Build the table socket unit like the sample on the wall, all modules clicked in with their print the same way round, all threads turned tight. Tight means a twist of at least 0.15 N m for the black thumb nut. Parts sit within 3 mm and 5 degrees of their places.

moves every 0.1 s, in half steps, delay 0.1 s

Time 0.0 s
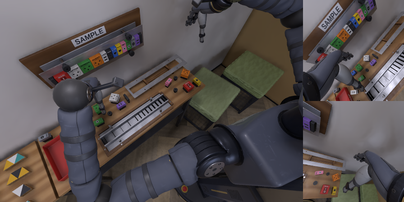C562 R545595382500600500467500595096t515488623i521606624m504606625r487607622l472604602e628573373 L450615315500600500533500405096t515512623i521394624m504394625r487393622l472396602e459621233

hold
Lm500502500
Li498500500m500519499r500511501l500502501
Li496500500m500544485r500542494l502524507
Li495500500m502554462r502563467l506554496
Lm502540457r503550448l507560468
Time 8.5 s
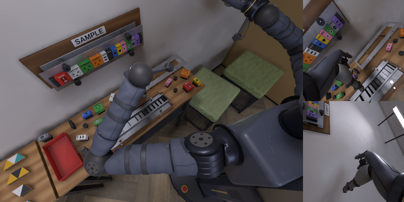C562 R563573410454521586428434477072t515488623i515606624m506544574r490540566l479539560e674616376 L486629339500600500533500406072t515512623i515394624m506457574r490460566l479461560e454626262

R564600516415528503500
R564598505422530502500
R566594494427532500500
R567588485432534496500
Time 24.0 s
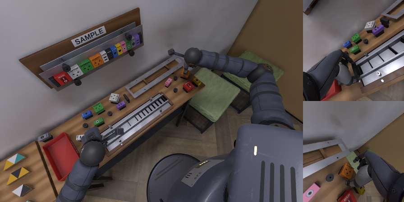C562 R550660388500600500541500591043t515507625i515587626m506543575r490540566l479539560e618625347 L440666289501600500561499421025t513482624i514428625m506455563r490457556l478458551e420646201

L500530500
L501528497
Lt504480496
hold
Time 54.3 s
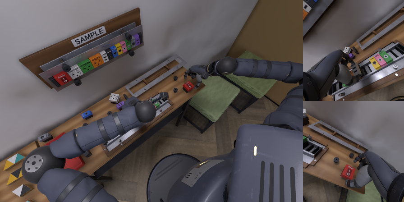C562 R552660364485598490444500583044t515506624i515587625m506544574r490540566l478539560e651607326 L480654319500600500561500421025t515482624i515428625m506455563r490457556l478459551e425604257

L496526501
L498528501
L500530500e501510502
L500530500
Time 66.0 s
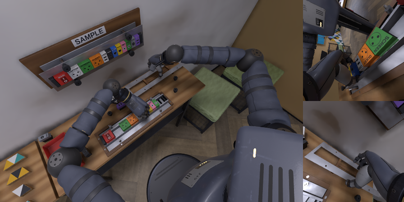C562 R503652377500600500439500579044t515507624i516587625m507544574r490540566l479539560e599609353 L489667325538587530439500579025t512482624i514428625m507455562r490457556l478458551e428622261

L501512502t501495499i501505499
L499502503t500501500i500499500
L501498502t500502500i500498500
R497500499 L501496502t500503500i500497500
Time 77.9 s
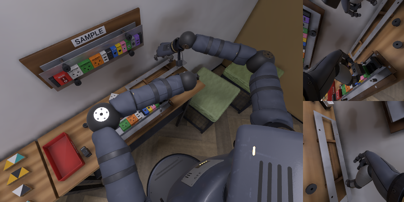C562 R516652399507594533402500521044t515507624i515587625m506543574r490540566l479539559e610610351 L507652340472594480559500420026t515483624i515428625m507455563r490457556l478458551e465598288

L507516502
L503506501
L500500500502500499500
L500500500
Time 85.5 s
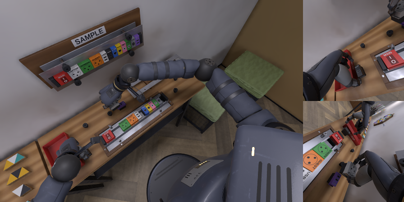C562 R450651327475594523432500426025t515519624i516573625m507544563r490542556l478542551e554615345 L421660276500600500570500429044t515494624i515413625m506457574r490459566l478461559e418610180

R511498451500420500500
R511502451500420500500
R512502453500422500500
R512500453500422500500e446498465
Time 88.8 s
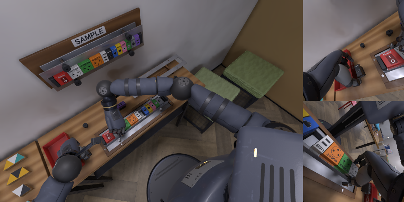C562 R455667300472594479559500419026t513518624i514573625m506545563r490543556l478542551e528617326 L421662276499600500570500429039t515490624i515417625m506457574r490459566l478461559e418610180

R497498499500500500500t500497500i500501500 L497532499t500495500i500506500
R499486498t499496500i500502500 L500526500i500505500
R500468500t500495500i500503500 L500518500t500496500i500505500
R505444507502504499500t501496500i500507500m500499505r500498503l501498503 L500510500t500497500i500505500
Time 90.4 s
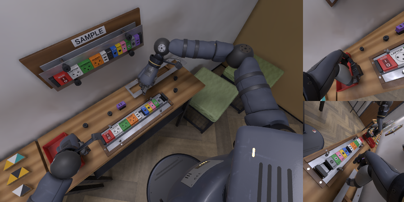C562 R498653356494600505431500428036t515511624i515582625m506543574r490540566l479540559e591603353 L428652282500600500569500427025t515482624i514428625m507457567r490460559l479461554e415607188

R582500612488578490500e583492492 L606492579500506500500e479456641
R584498611486578492500e575490488 L610500580500506500500
R581498610487576494500 L610500580500506500500m500499498r499499498l500499499
R583498610486576497500 L610500580500506500500
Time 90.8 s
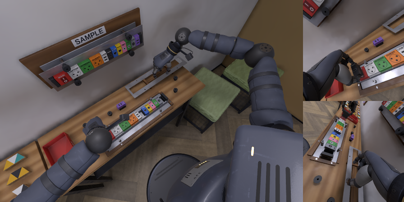C562 R516653379500600496403499477036t515511624i515582625m506543574r490540566l478539559e608602351 L451651299500600500565500424025t515482624i514428625m507456564r490459557l479459552e413598220

R583498610487578499500 L608500580500506500500
R585500611485578501500e544494487 L607500579500506500500e551480643
R585500609486576503500 L603500574501506497500e556482624
R583498605487574505500 L586502561502506499500
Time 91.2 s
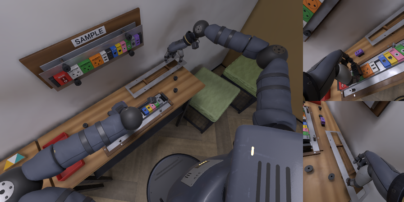C562 R534653402494599486406499533036t515511624i515582625m506543574r490540566l478539559e617601348 L474651315500600500562500422025t515482624i514428625m507456563r490458556l478459551e423594250

R579498598487570505500 L568504549
R567498586490562506500 L542512531500502500500
R554500569493550505500 L521518515
R538500548497536503500 L506514504
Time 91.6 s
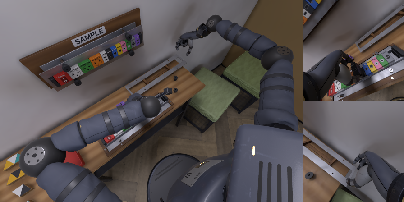C562 R549652420482597483430500572036t515511624i515582625m506543574r490540566l478539559e620602347 L484654323500600499561500421025t515482624i514428625m507456563r490458556l478459551e430595262

R522498530499524503500e500492500 L502506499502502499500
R512498515
hold
hold
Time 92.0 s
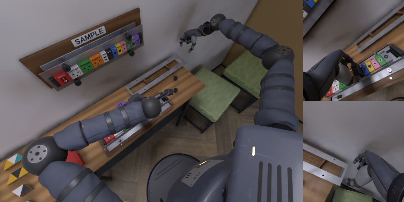C562 R552652425479597484438500579036t515511624i515582625m506543574r490540566l478539559e620602347 L485654323500600500560500420025t515482624i514428625m507456563r490458556l478459551e430596262

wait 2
L500508500502502499500
L497516499502504499500
L497526499
L500528500t500479496m500499499r500499500l500499499
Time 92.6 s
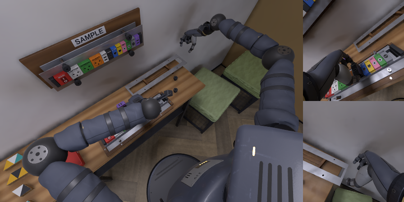C562 R552652425480597484438500579036t515511624i515582625m506543574r490540566l478539559e620602347 L484657323500600501559501419025t515482624i514428625m507456563r490458556l478459551e429598261

L502530499
L500530500e501510504
L499532498
L500534500
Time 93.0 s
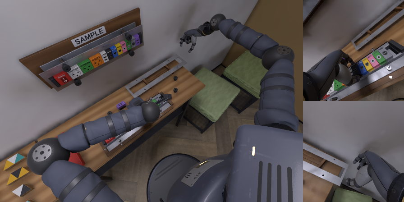C562 R552652425480597484438500579036t515511624i515582625m506543574r490540566l478539559e620602347 L484663323500600501559501419026t513482624i514428625m507455562r490457556l478458551e429600262

L499544498500498500500
L499544498t503479496
L499544498
hold
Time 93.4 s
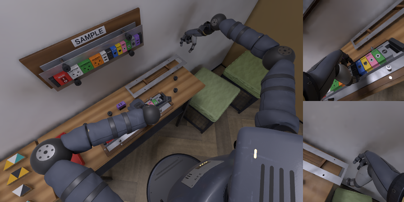C562 R552652424479597484438499579036t515511624i515582625m506543574r490540566l478539559e620602347 L484667323500600503560503420026t513483624i514429624m507455562r490457556l478458551e430603263

hold
hold
L499514498t502489499i502510499
L499502498t501500500i500501500
L500500500t500502500i500499500
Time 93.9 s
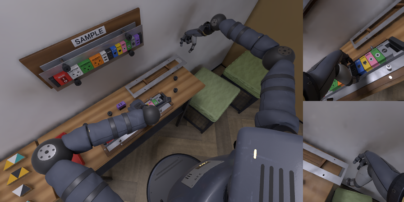C562 R552652424479597484438500579036t515511624i515582625m506543574r490540566l478539559e620602347 L484667323500600502560502420026t513483624i514428625m507455562r490457556l478458551e430603263

L499498498t500503500i500498500
L499486498t500503500i500497500
L500470500500502500500t500507500i500491500m500501503r500501502l500501501e500476496
L498448501500506500500t501508500i500487500m500502507r500501504l501503503
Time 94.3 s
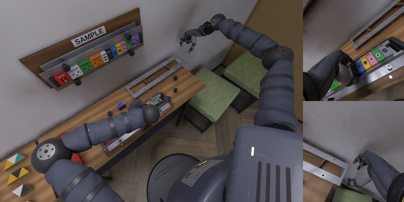C562 R552652425480597484438500579036t515511624i515582625m506543574r490540566l478539559e620602347 L484665323500600501559501420032t513487624i514425625m507455562r490457556l478458551e429601262

L493434503498512501500m500502507l500501504
L478450510497534503500t501503500m500501507r500501506l500500505
L464476518496558506500t501501500i501499500m500500505l501501505
L454492520497572508500r500501505e459504432
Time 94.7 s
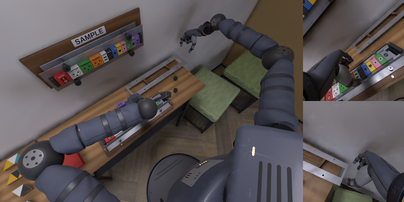C562 R552652425479597484438500579036t515511624i515582625m506543574r490540566l478539559e620602347 L481654324498600500544501410044t514494624i514413625m507457571r490459562l478460556e425597255

L452498521499576509500m500499502r500500502l501501503e464504435
L455500522501578508500r500500502
L455502522501578508500
L454502520501576508500
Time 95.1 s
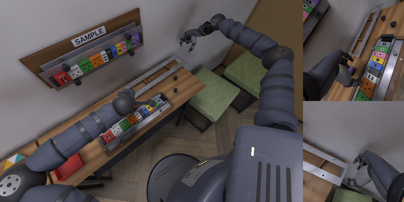C562 R552652425479597484438500579036t515511624i515582625m506543574r490540566l478539559e620602347 L471654329492600501490500401044t515494624i515413625m507456574r490459566l479461559e418598243

L456500519503574507500
L458500518505572507500
L457500517505570509500
L463510514505562507500
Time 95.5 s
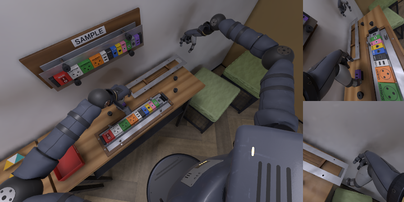C562 R552652425480597484438500579036t515511624i515582625m506543574r490540566l478539559e620602347 L462653333490599508441500419044t515494624i515413625m506456574r490459566l479461560e417604240

L471522513504550505500
L483530506503532503500
L493530503503516501500
L497518499
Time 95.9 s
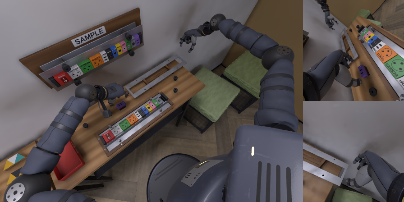C562 R552652425480597484438500579036t515511624i515582625m506543574r490540566l478539559e620602347 L457658336490599514419500441044t515494624i515413625m506456574r490459566l479461560e417611242

hold
L500502500
hold
hold
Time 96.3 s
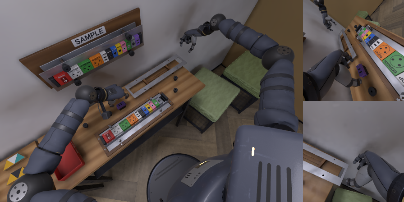C562 R552652425480597484438500579036t515511624i515582625m506543574r490540566l478539559e620602347 L457660336490598514419501442044t515494624i515413625m506456574r490459566l479461560e417611242

hold
L499510498t500495500i500507500e501498502
L499522498
L499528498t500495500i500506500
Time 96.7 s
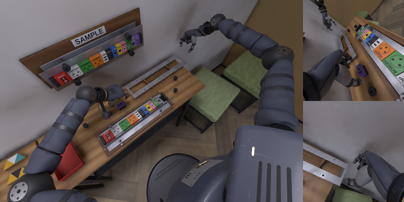C562 R552652425480597484438500579036t515511624i515582625m506543574r490540566l478539559e620601347 L456661336490598514419500442040t515491624i515417625m507456574r490459566l479461560e417611242

L499532498t500496500i500505500
L499526498t500496500i500505500
L500520500t500496500i500505500
Lt500496500i500504500
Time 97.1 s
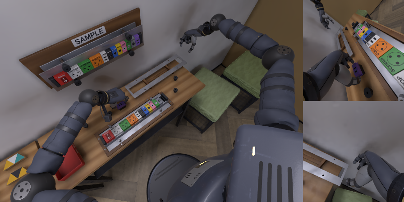C562 R552652425480597484438500579036t515511624i515582625m506543574r490540566l478539559e620601347 L456667336490598514419500442032t515486624i515423625m506456574r490459566l479461560e417614242

Lt500496500i500504500
Lt500496500i500504500
Lt500497500i500502500
Lt501490499i501509499m500500498r500500498l500500498
L499498498t501482497i502517497m500500497r500500497l501500497
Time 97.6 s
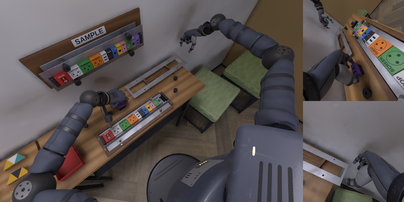C562 R552652425480597484438500579036t515511624i515582625m506543574r490540566l478539559e620601347 L456668336490598514419500442027t515483624i515426625m507456574r490459566l479461560e417614242

L499486498t501480496i502519495m500500497r500500497
L500468500t501479496i502521495m500500497r500500497l501499497
Re500502500 L503444501m500500497r500500497e501468502
L509430501498496501500t502478495m500500497r500500497l500500498
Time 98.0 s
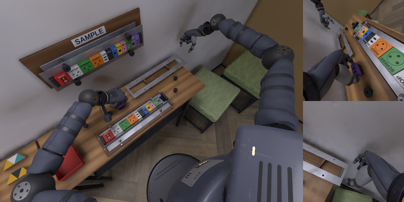C562 R552652425480597484438500579036t515511624i515582625m506543574r490540566l478539559e620602347 L456663336490598514419500442025t515482624i515428625m507456570r490459562l479460556e417611242

L534436504498474501500m500500497r500500497l500500498
L564454510500448500500
L577476511500438500500m500500497r500499497l500499498
L580492512500438500500e525458542
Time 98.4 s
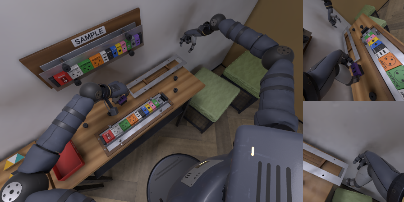C562 R552652425480597484438500579036t515511624i515582625m506543574r490540566l478539559e620602347 L465652337487598511435500424025t515482624i515428625m507456566r490460559l479460553e419600245

L580500512500434500500t501479496m500500497r500499498l500499498e533494562
L585500514500428500500e544510580
L590500517502424499500
L595498519502420499500m500499499r499499499l500499499
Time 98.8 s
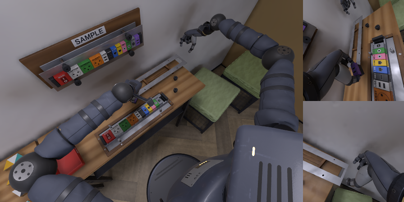C562 R552652425480597484438500579036t515511624i515582625m506543574r490540566l478539559e620602347 L482652339483598503479499402025t515482624i514428625m507456563r490458557l478459551e429599261

L596498516502420499500
L594498515500422500500
L584500513500428500500e620488584
L571500511501440502500
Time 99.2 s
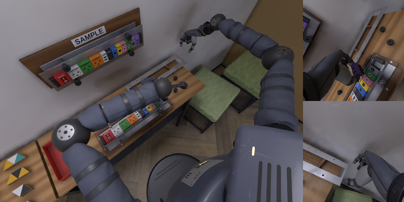C562 R552652425480597484438500579036t515511624i515582625m506543574r490540566l478539559e620602347 L502651342484599494535499406025t515482624i514428625m507455562r490458556l478458550e452596281

L552504508501454502500
L529514504500472500500
L513520501500488500500
L503514501
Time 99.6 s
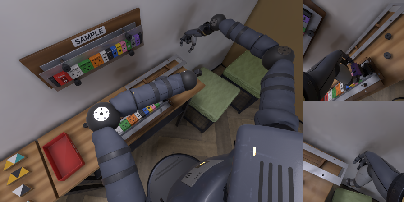C562 R552652425479597484438500579036t515511624i515582625m506543574r490540566l478539559e620602347 L512653344486598489560500420025t515482624i514428625m507455562r489458556l478458550e464598288

hold
hold
L500508500
L498518501502502499500
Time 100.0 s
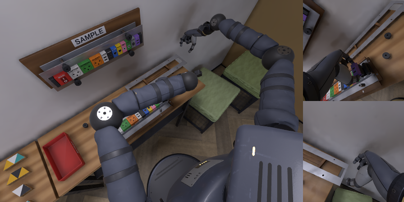C562 R552652425480597484438500579036t515511624i515582625m506543574r490540566l478539559e620602347 L512655344486598490560500420025t515482624i514428625m507455562r489458556l478458550e465598288

L498526501e494528502
L500528500e494536502
L500530500e500536504
L500530500e501526504
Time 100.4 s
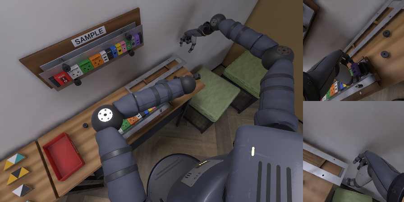C562 R552652425480597484438500579036t515511624i515582625m506543574r490540566l478539559e620602347 L512661344486599490560501420025t515482624i514428625m507455562r489458556l478458550e464605288

L499532498500498500500
L499536498e503532503
L500540500e499544503
L499546498e500544500
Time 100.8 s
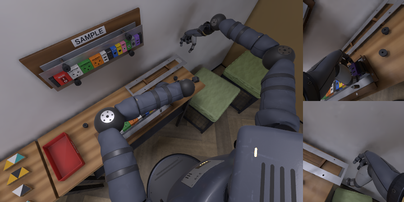C562 R552652424479597484438500579036t515511624i515582625m506543574r490540566l478539559e620602347 L512666344486599491561501420025t513481624i514427625m507455562r489458556l478458550e464610289

L497540499
hold
hold
hold
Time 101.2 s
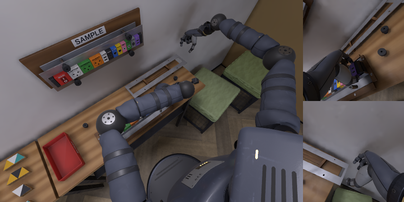C562 R552652424479597484438499579036t515511624i515582625m506543574r490540566l478539559e620601347 L512667344486599492561502421025t512482624i514428625m507455562r489458556l478458550e464612289

R497514503 L497516499t502489498i502510498
R497526503 L497502499t500499500i500500501
R499538503 L497500499t500502500i500499500
R500540500 L497498499t500503500i500498500
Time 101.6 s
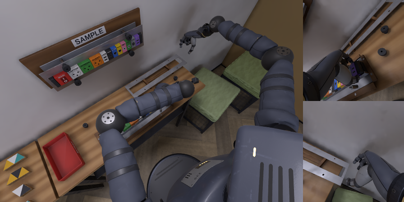C562 R552657425480597484438500579036t515511624i515582625m506543574r490540566l478539559e620603347 L512667344486599490560501420028t512484624i514426626m507455562r489458556l478458550e464612289

R501532497 L499486498t500503500i500497500
R499524498 L497468499t500506500i500492500m500501503r500501502l500501501
R500512500 L492448501502500499500t501504500m500501506r501503503l501502505
L480440503503500497500t502502500i501495500r500501506l500501504
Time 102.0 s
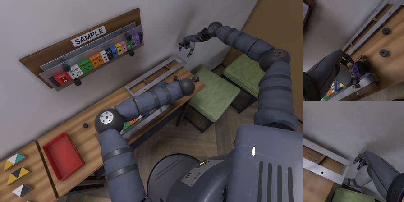C562 R552662424480597484438500579036t515511624i515582625m506543574r490540566l478539559e620606348 L511661344486599491560501420036t513489624i514419625m507456566r490459558l478459552e463609288

L443456513508500488500m500500506r500501504l501502504
R499500498 L403484520514498480500m500500506r500500503l501501504e403500447
L377504526518498474500t501500500r500500502l501501504
L371510528520500473500r500500502
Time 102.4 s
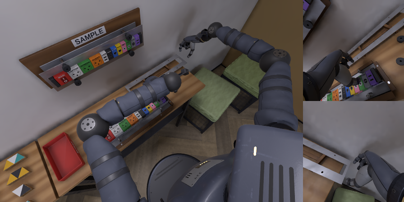C562 R552662424480597484438500579036t515511624i515582625m506543574r490540566l478539559e620606348 L494655348499600499561500421037t514489624i515418625m507456573r490460563l479461558e446608279

L375512527520500475500m500500501r500500502
L385514523519500478500r500500502l500500501
L403514520516498481500r500500502e446528437
L423518517511498485500e462518450
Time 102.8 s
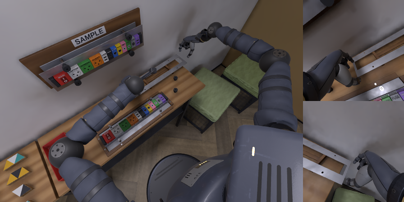C562 R552662424480597484438500579036t515511624i515582625m506543574r490540566l478539559e620606348 L471658354516598512561500421037t515489624i515418625m507456574r490460565l479461559e430616263

L453522512507500491500
L478524504504500494500
L494514502
hold
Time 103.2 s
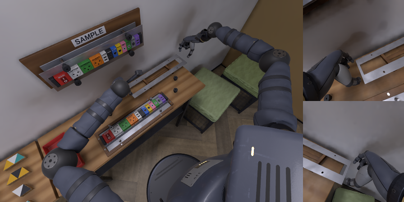C562 R552662424480597484438500579036t515511624i515582625m506543574r490540566l478539559e620606347 L464662356521597516562500421037t515489624i515418625m507456574r490460566l479461560e427619259

hold
hold
R501510502 L497510499
R501522504 L495522498
R501536504 L493536498
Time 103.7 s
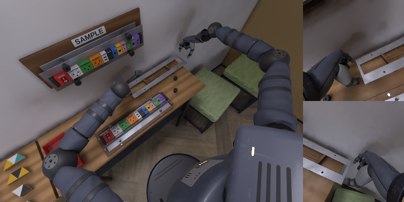C562 R552664424480597484438500579036t515511624i515582625m506543574r490540566l478539559e620607348 L464664356521597516562500421037t515489624i515418625m507456574r490460566l479461560e426620259

R501544504e493514503 L495542498
R501538502500502500500 L497540499
R499528498 L500528500
R493514494 L508514503
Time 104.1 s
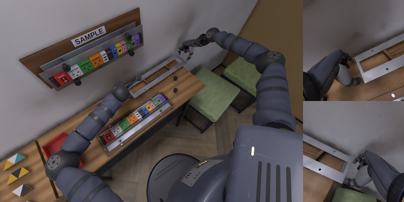C562 R552671425479597484439500579036t515511624i515582625m506543574r490540566l478539559e619610348 L463672356521597516562500421037t515489624i515418625m507456574r490460566l479461560e427624258

R488504490 L512504508
R488500490 L512500510
R489498489 L512498508
R491486493 L511486506
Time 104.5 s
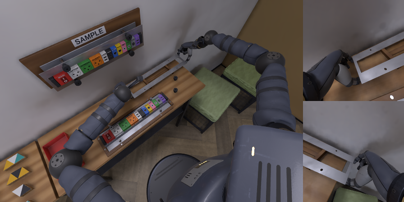C562 R551673424480597485439500579036t513512624i515582625m506543574r490540566l478539559e619610348 L465673357520597516562500421037t513489624i514417625m507456574r490460566l479461560e428625260

R492472495t503500501i501500501 L508472505t503500501
R492454495t504499501 L507454502t505500501i502501500
R489444489t505499501 L507444495e496468501
R481448469t506499500i502499500 L498446477t506500500
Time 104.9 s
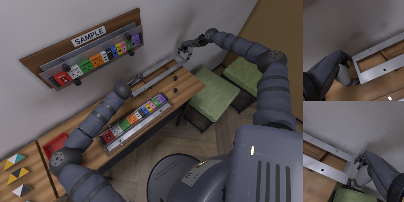C562 R550667423480597485439500580036t512511625i514583626m506543574r490540566l478539559e620606347 L465667357520597516562500422037t512489624i514417625m507456574r490460566l479461560e428621260

R473460446498498501500e525468486 L487458456499502498500t507500500
R463476426497498499500t504502500i502497500l501500500e528468483 L479476435i503501500
R459488415497498499500t503508500i502492500m500500498r500500498l501501498e526472484 L475488424499502498500t508500500
R457496411m500500497r500500497 L474496420
